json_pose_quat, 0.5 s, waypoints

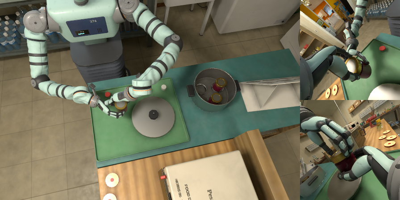R 523 98 160, -7 98 -21, 100 7 0, 52, tips 14 6 105, 17 71 105, 3 71 105. L 520 98 205, -3 -3 -100, 6 100 -3, 50, tips 9 -6 104, 17 -69 105, 4 -70 105. Base. Camera 896 135 1085, -38 11 -92, 20 98 3
{"right": {"position": [0.523, 0.098, 0.160], "rotation": [0.459, -0.531, -0.568, -0.429], "gripper": 0.052, "thumb": [0.014, 0.006, 0.105], "index": [0.017, 0.071, 0.105], "middle": [0.003, 0.071, 0.105]}, "left": {"position": [0.520, 0.098, 0.205], "rotation": [0.014, -0.031, -0.999, 0.014], "gripper": 0.050, "thumb": [0.009, -0.006, 0.104], "index": [0.017, -0.069, 0.105], "middle": [0.004, -0.070, 0.105]}, "base": [0.000, 0.000, 0.000]}

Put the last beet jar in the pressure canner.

{"right": {"position": [0.522, 0.098, 0.160], "rotation": [0.462, -0.527, -0.572, -0.426], "gripper": 0.071, "thumb": [0.013, -0.003, 0.104], "index": [0.017, 0.083, 0.105], "middle": [0.003, 0.082, 0.105]}, "left": {"position": [0.520, 0.097, 0.206], "rotation": [0.014, -0.038, -0.999, 0.015], "gripper": 0.035, "thumb": [0.009, -0.031, 0.101], "index": [0.017, -0.053, 0.102], "middle": [0.005, -0.058, 0.102]}}
